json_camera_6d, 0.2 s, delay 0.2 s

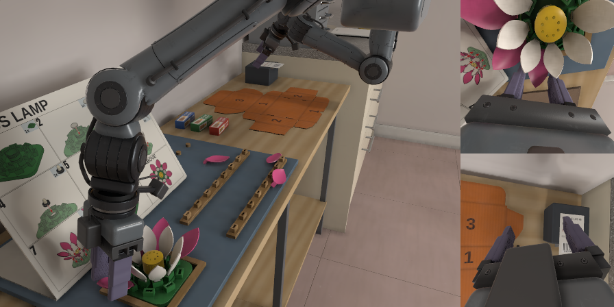R 114 -383 1567, -47 52 71, 19 -72 67, 94. L -186 195 607, -15 93 33, 68 34 -65, 43. Base. Camera 512, 0 -89 -46
{"right": {"position": [0.114, -0.383, 1.567], "rotation": [-0.859, -0.453, -0.240, 0.195, -0.721, 0.665], "gripper": 0.094}, "left": {"position": [-0.186, 0.195, 0.607], "rotation": [0.720, -0.125, 0.682, 0.678, 0.335, -0.654], "gripper": 0.043}, "base": [0.000, 0.000, 0.000]}

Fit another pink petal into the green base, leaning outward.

{"right": {"position": [0.113, -0.383, 1.567], "rotation": [-0.858, -0.453, -0.240, 0.195, -0.721, 0.665], "gripper": 0.094}, "left": {"position": [-0.187, 0.157, 0.601], "rotation": [0.808, -0.079, 0.584, 0.567, 0.377, -0.732], "gripper": 0.046}, "base": [0.000, 0.000, 0.000]}
